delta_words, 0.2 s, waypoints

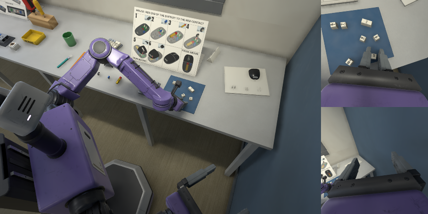R 109 474 71, 87 7 49, 49 -6 -87, 94. L 59 874 557, 47 77 43, 67 0 -74, 23. Camera 915, -5 85 52, 100 6 0

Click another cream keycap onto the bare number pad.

R left 1 away 1 tipaway 0 L right 2 down 12 ccw 1
